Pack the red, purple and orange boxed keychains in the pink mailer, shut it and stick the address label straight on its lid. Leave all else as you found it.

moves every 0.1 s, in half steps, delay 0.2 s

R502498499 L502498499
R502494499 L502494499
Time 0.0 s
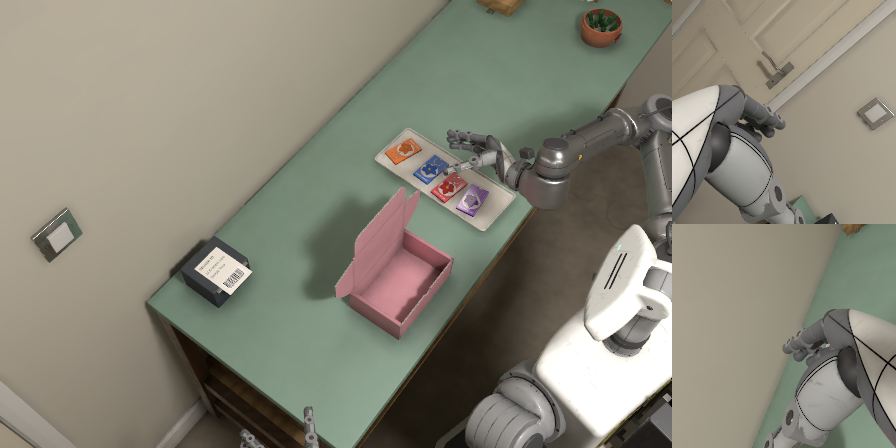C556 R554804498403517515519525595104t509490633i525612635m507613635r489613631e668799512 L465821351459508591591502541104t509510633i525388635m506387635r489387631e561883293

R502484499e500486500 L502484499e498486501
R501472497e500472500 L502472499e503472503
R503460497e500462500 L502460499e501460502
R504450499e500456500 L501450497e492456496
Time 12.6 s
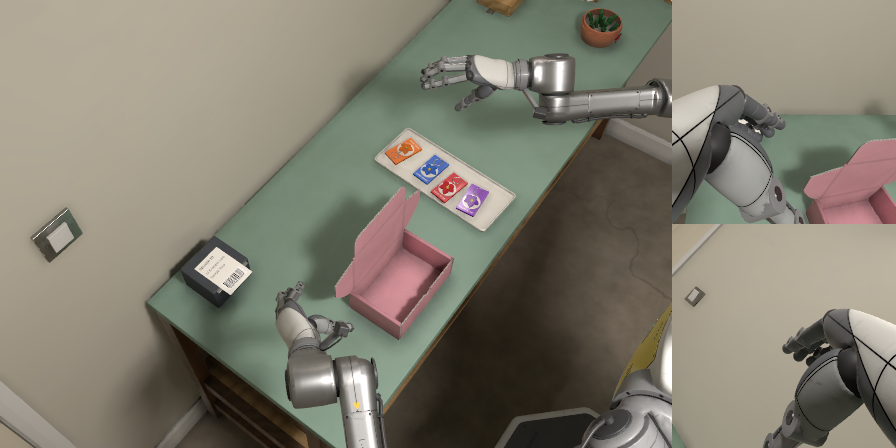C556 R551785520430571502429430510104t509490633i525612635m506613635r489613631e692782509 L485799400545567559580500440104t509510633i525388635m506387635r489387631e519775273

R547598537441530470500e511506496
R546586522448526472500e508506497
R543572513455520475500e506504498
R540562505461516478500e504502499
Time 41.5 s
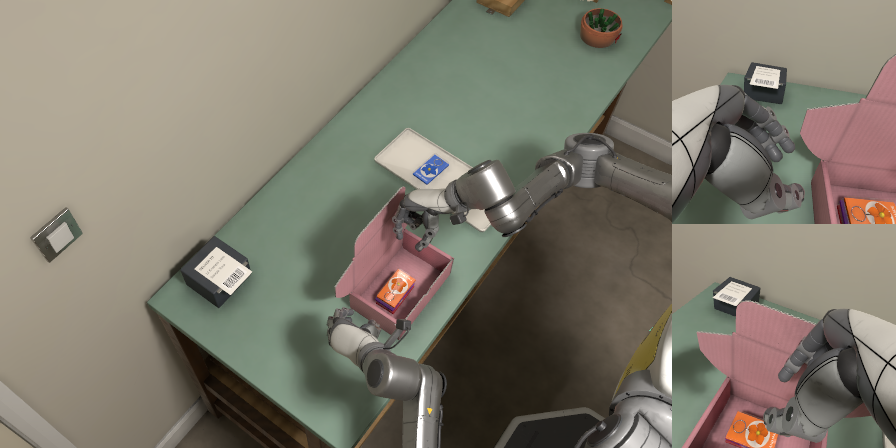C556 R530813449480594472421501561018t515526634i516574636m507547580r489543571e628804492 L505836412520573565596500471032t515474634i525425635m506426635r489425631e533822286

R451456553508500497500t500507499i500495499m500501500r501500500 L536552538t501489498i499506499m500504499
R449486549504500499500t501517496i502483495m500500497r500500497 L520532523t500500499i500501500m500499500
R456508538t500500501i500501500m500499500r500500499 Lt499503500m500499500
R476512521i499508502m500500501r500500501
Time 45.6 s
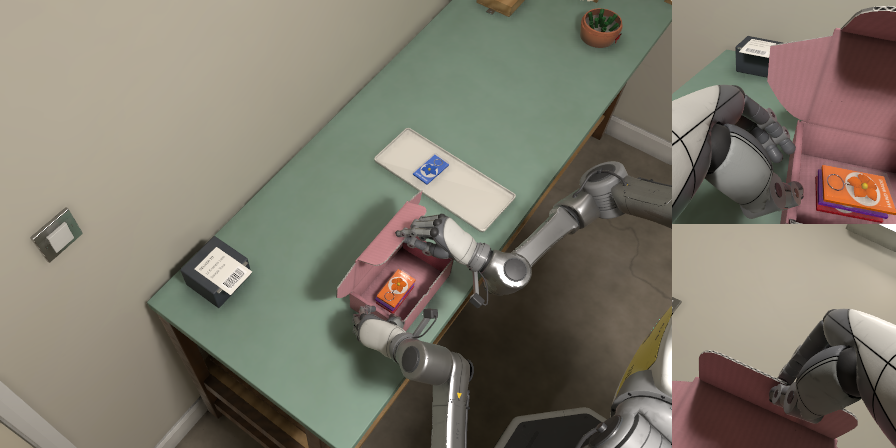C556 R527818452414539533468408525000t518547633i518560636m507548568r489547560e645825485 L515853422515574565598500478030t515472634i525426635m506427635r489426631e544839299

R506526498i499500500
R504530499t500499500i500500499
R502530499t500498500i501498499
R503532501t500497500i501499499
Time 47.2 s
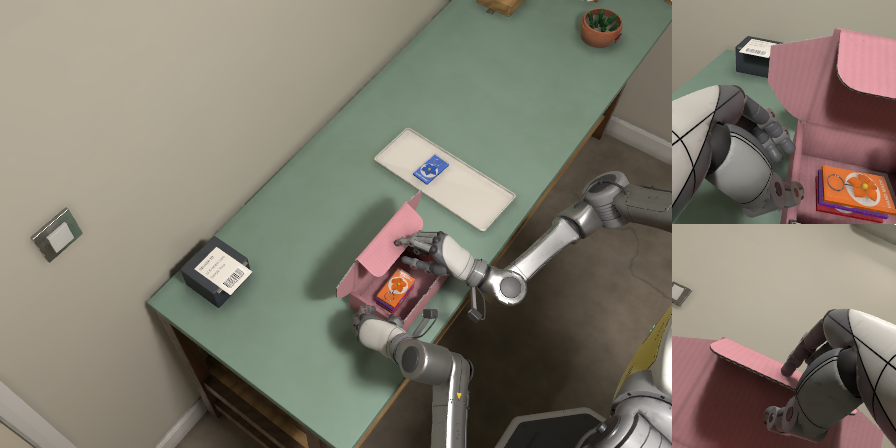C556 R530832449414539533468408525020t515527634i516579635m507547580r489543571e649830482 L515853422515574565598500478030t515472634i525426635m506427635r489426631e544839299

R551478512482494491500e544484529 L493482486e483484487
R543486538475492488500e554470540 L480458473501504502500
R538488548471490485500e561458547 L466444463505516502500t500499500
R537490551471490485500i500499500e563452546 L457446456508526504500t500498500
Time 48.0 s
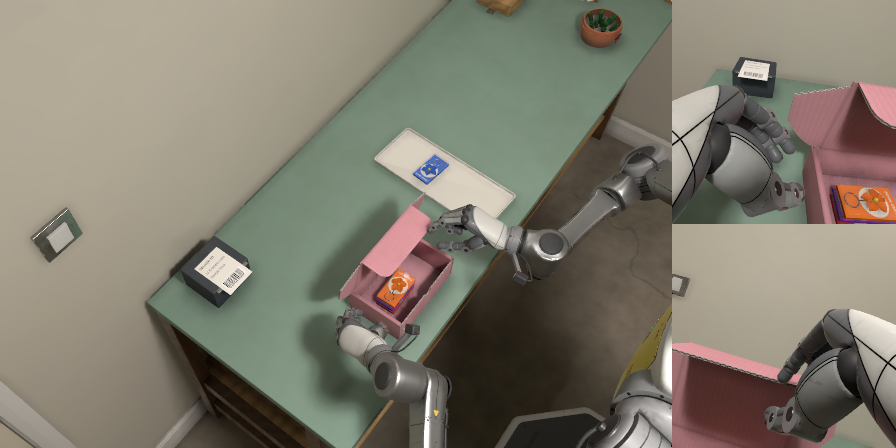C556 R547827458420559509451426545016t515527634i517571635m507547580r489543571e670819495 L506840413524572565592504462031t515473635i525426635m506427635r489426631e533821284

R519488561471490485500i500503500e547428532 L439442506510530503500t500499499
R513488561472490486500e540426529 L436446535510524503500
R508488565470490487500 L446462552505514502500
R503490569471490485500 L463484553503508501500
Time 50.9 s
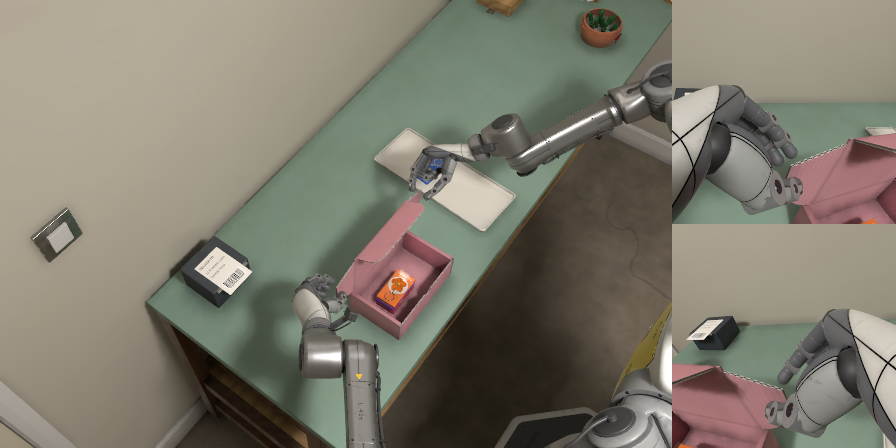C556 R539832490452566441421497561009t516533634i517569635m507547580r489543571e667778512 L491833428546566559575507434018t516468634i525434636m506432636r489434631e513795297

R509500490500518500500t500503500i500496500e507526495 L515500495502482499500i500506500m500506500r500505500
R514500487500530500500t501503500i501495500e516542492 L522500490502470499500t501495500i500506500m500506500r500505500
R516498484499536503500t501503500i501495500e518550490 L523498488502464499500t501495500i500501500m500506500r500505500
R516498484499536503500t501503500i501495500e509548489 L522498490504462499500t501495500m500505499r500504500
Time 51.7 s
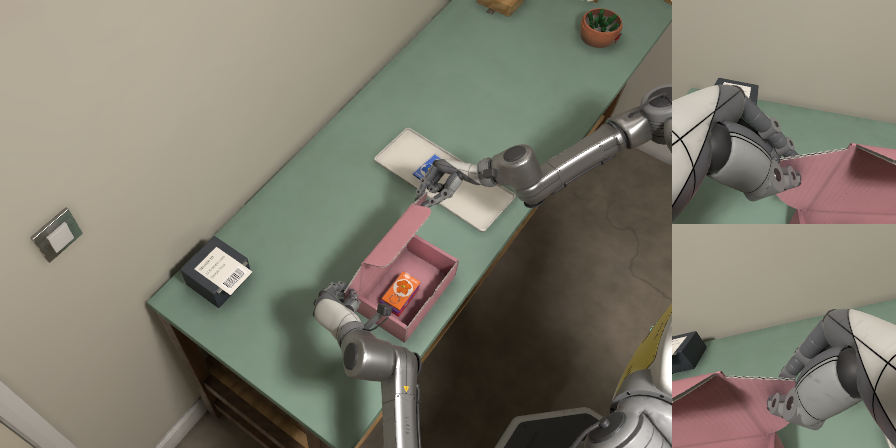C556 R541834486434565462448498586000t517540634i517559636m507547580r489543571e671793508 L497834427522564574594507466002t517459635i525441636m506441636r489444632e532827297

R507500478500534500500t501510496i502487495m500500499r500500499e467538484 L525500500504464499500t503471486i497515493r500508496
R505500479501534502500t502522490i504477489m500500496r500500497e460538482 L526500502504464499500t503471487
R502500476501534502500t504531485i506469484 L527500503501464497500t503472487i502516493r500505498e543544557
R500502477500532500500t504531485i506473485m500500497r500500497e453556468 L527500505501464497500t503472486e540538560
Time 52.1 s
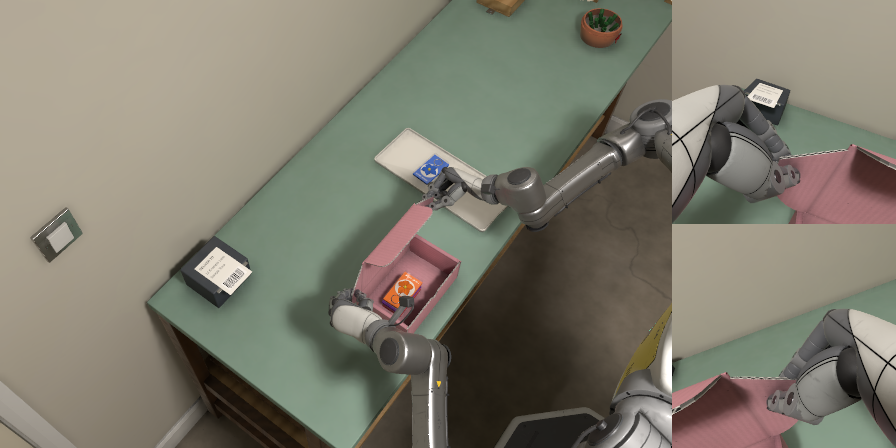C556 R543834483426564480472498596000t517540635i518555636m507547579r489543571e665801505 L501834426501563578600506493000t517457634i521444635m506443635r488447631e543840306

R500500475500532500500t503530486i505470484m500500497r500500497e453570457 L527500510504466499500t502471486i497515493e541536564
R498500475500532500500t503529486m500500497r500500497e450576447 L525500510504466499500t502472486e541532568
R495500474498532501500t503529487m500500497r500500497e448574442 L525500512503466497500t502472487e539524571
R496500476498528501500t503528487m500500497r500501497e450566441 L525500512502468499500t502472487m500508496e534518569
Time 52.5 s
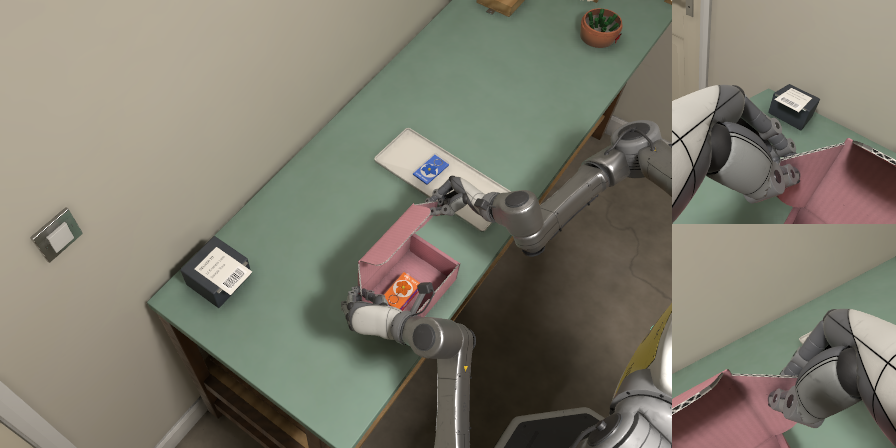C556 R543834480423564498496498600000t517543633i518556635m507548575r489543566e656814497 L505834426481562576598505520000t517457634i527444635m506444635r488448631e553848318

R496500482500518500500t503528487m500500497r500501497e467540461 L518498511500480500500t502471487i494516493e519508544
Rt503528487m500500497r500501497 Lt502471486r501501500e507502519
Rt503528487m500500497r500501498 Lt502471486i495517492
Rt503528487m500501497 Lt502472487i496518491
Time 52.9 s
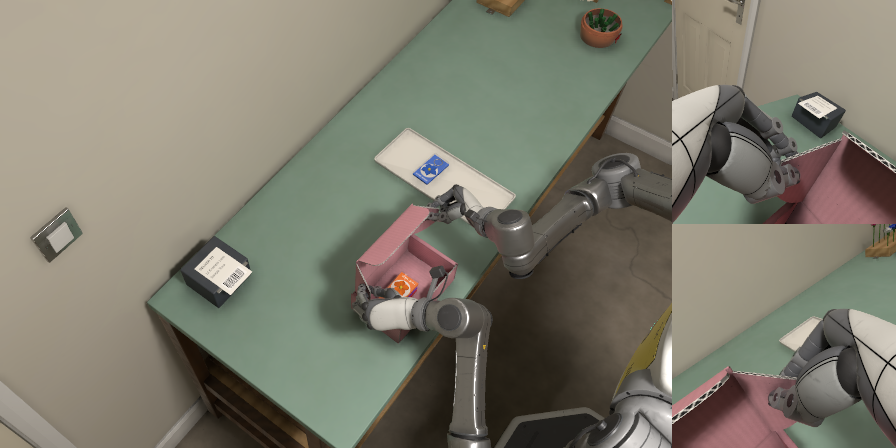C556 R543834477424564511513499599000t517543633i518556636m507548571r489544563e650823489 L507834427467561572592504539000t517457634i525443635m506444635r488449630e558850327

R497500492t502521491i504476489m500501499 Lt501478491i498514494m500506497
R497500480506494498500t500507497i501492497m500500501 L508500506498506505500t500492497i497505498m500502499
R496498465511490496500t500499500i500500499m500499502 L516500509496510512500t500499500i496499500m500499500r499500500
R495498466515486495500i500500499 L518500511493512517500t500500499i498500500r500498500
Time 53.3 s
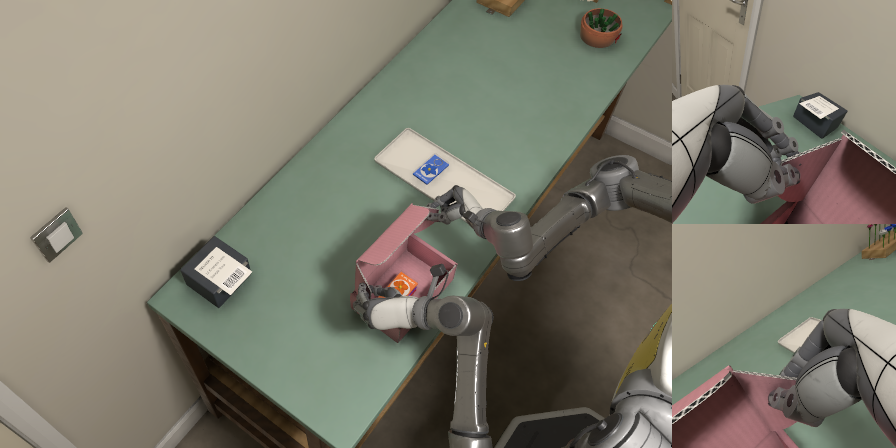C556 R543834477424564511513498599000t517544633i518557636m507548568r489545561e650823489 L508834428467561572592504539000t517458634i528444635m506445635r489449631e558850327

R494498477518482492500t500499500i501499499 L517500511490514520500t500500499i499500500m500498500
R499498490522480490500t500498500i501498500 L506502504487516524500t500500499r500498500
R503498501522480490500t499497500i500499499e510468528 L494502494488518525500t500501499i499501498m500496500r500496500e467482459
R507498508522480490500t499493501i499504499m500500502r500499503 L485502488488518525500t499505500i499493500m500492501r500492500e464478451
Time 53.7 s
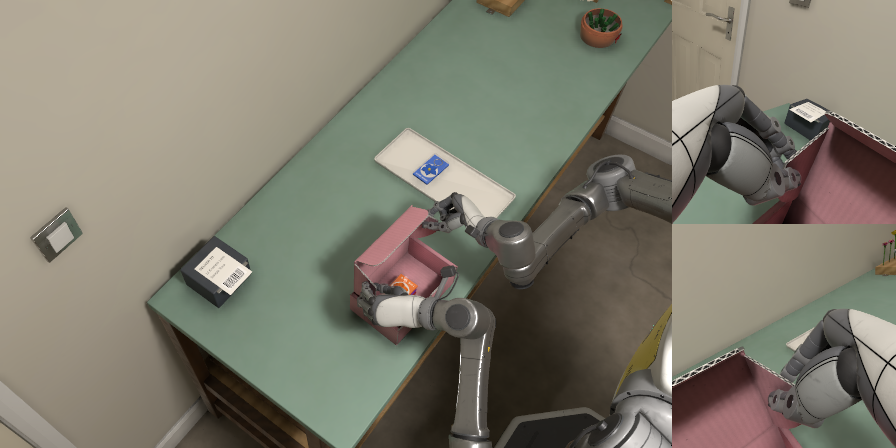C556 R542834472426566512502485599000t517542633i518561636m507547570r489545561e649821490 L510834429464561571593519531004t517461634i525438637m506443635r489448630e555849323

R508498512522478490500t498490501i498510499r500499506 L480502486489516523500t498510500i499490498m500489500r500483501e465476453
R509500514520480491500t498488500i499514498m500499508r500498507 L478502486489516523500t498513500i500486498m500488500r500487500
R513498519520480491500t498488500i499514498r500499506 L476500485490516525500t498511500i500486497m500488500r500486501
R528492531522480490500t498488500i500511500m499500506r500500504 L474490473490514525500t498510501i500488499m500488501r500489500
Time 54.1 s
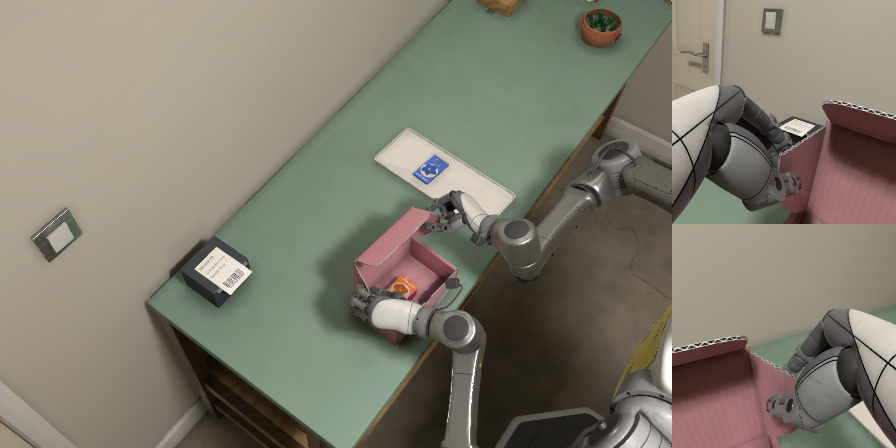C556 R544834474429570512486469594008t516534634i516568636m507547572r489544565e653814496 L506835427461561569591538517020t516468634i524430636m506434635r489436631e548844313

R542488541523480492500t499493500i500505501e560446539 L475480464490514525500t498509501i501492501m500489501r500488501
R537490540521482493500m500501502 L476478466489516523500t499509500i501495502m500490500r500488500
R523490536522482490500m500500501r500500501 L472486474489516523500t499505499r500491500e465456449
R507492533522480490500 L467488484490514525500t500502500
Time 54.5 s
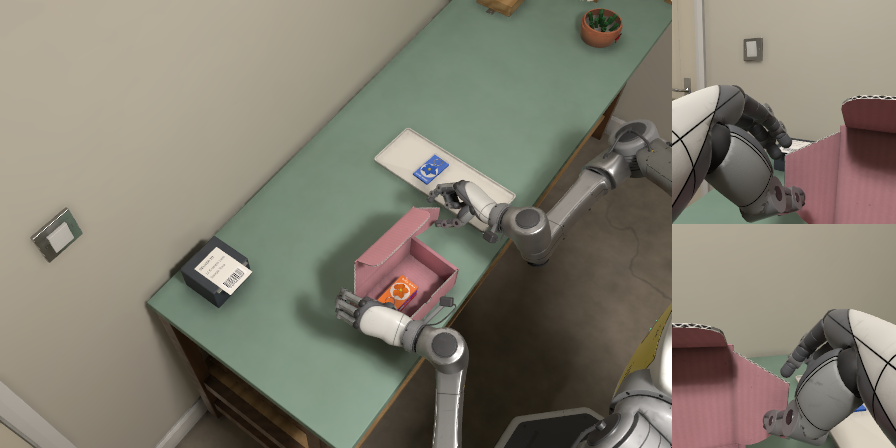C556 R549833480432572514472457586026t514522634i516581635m507547579r489544570e661806502 L501833422458559569584554506045t514479634i524417634m506420636r489423631e543839304

R498494532522480490500 L464488493490514525500
R491494529520480491500 L467488503489514523500
R483494525520482491500 L472488512489514523500
R477494519523482492500e489468510 L479488520490516525500
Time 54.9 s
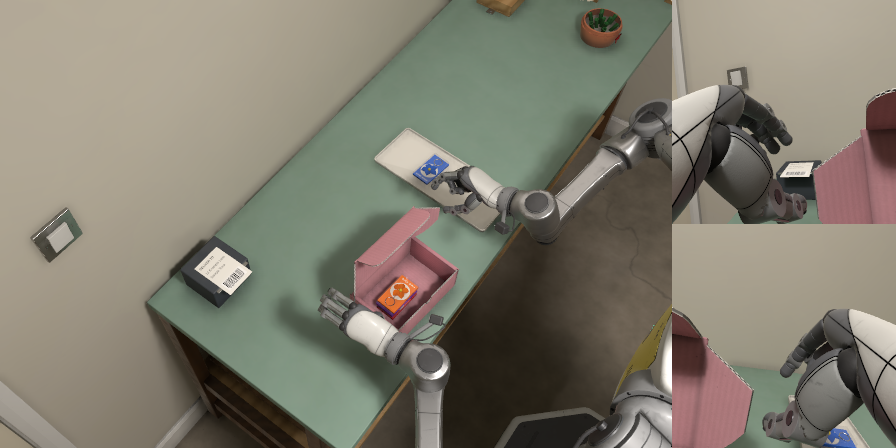C556 R551832489436575517455445570026t514521634i516580635m507547580r489544571e669795508 L493830419454557568571570489054t513484634i525414636m506414635r489414631e535829295

R474496511523480492500 L483490525490516525500
R472494503520480491500 L490492527489514523500e476478515
R474494498520482491500 L498494526491514522500e478480516
R486496496 L503494516494510515500e489488510
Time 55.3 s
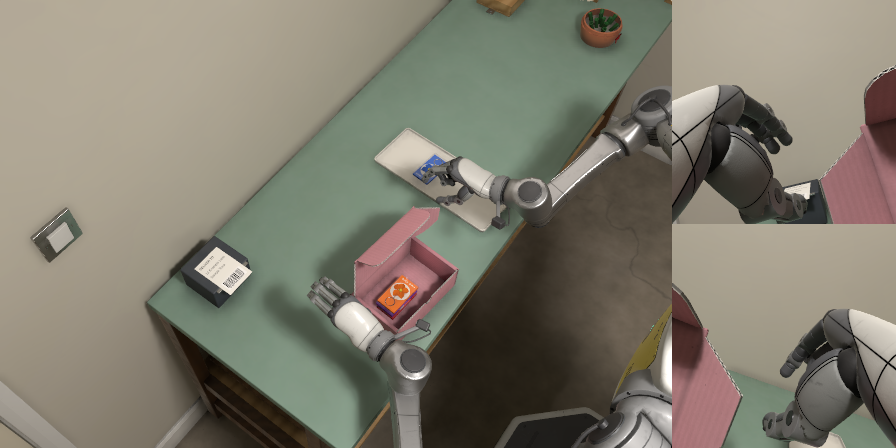C556 R546832493438576521443439555026t514521634i516580635m507547580r489544571e668790509 L488828423452554569557579477054t513484634i525414636m506414635r489414631e531825295

R497498499504496499500
hold
hold
hold
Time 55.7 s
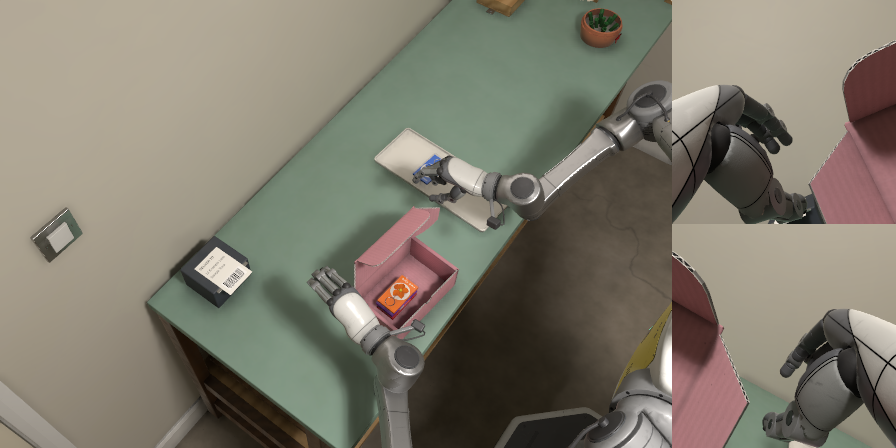C556 R543831493440577523436437544026t514521634i516580635m507547580r489544571e665787510 L488827427451553569546583470054t513484634i525414636m506414635r489414631e529823297

hold
R499498498 L500496500
L501494497
R501498497
R501498497
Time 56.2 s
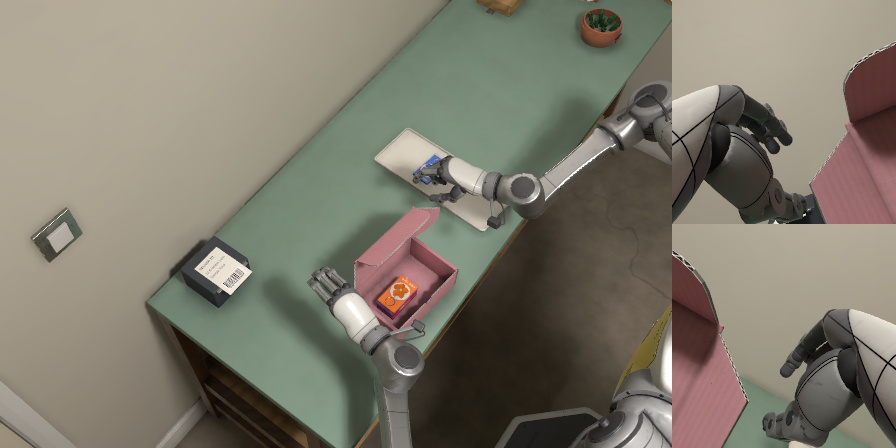C556 R542831493440577522436437544026t514521634i516580635m507547580r489544571e665787510 L488827427451553570547583470054t513484634i525414636m506414635r489414631e529823297

L502498499
hold
R504498488500502500500 L511498501500502500500
R507498470501506502500 L526498502501506502500
R506498458503508503500 L532498502503506503500
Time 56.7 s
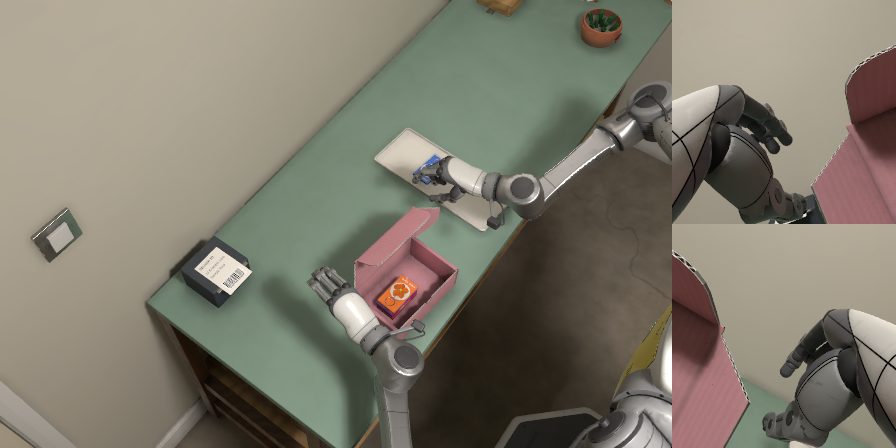C556 R542831492440577523436437544026t514521634i516580635m507547580r489544571e664788509 L488827427451553570546583470054t513484634i525414636m506414635r489414631e529823297

R502498457 L528496503503504501500
R499500460498500501500 L525498506500504500500
R498500463496498499500e480506496 L526498508
R496500465489492499500t500501500 L529498509499506503500
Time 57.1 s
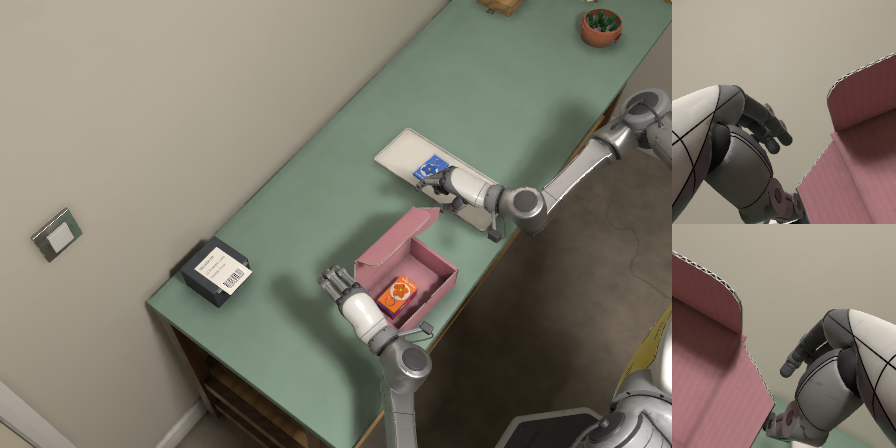C556 R543831484440576526439436546026t514521634i516580635m507547580r489544571e661793507 L494827428453551572544584469054t513484634i525414636m506414635r489414631e530824297

R493498473480486498500 L531498510499512504500
R489500481473480497500 L529498511499514504500e492490503
R486498484470480498500 L526498514498514505500t500500499e489488504
R485500486470482498500 L520496516498516505500
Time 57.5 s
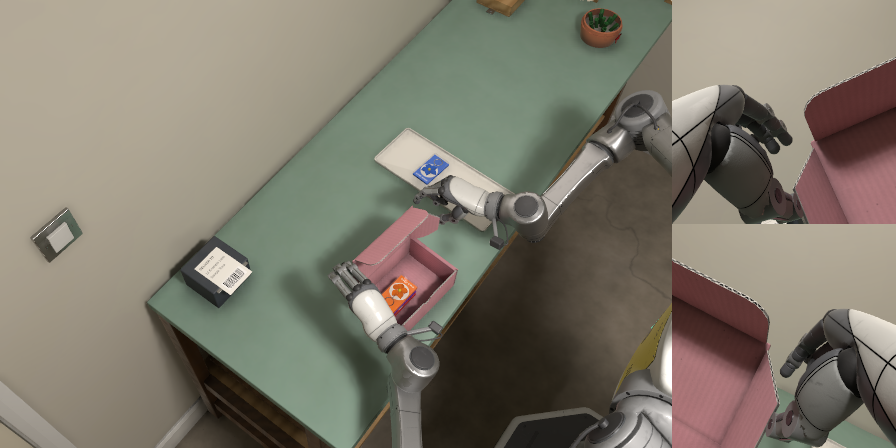C556 R541832477439578512434442548026t514521634i516580635m507547580r489544571e661791508 L500827430457551574540585466054t513484634i525414636m506414635r489414631e530824297

R486500490470482498500 L518496515497516503500
R486498490470482500500 L518496515497514503500
R486498490472484499500t500502500 L519496517497512503500
R487498492479490501500 L515496514499510503500
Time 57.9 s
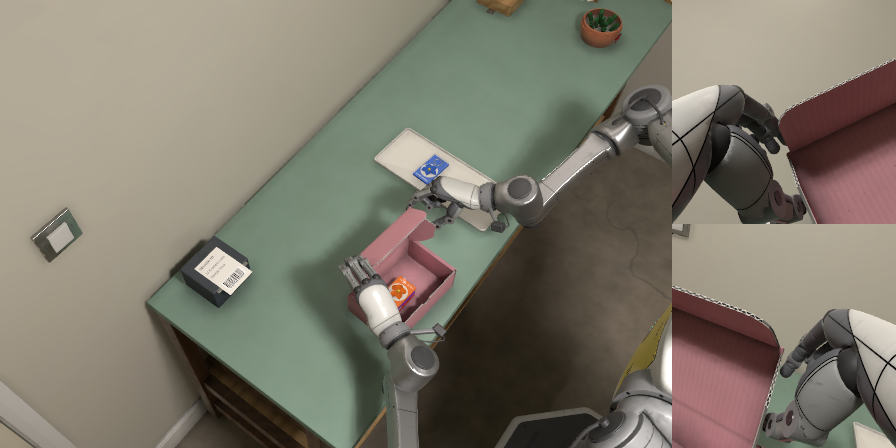C556 R538832474441579485426454550027t514521634i516580635m507547580r489544571e663789509 L505826434463551578533585459055t513485633i525414636m506414635r489414631e528822298

R494498496490496501500 Li500501499
Rt501503500 Lt500498501i500501500
L502496499500500500500
hold
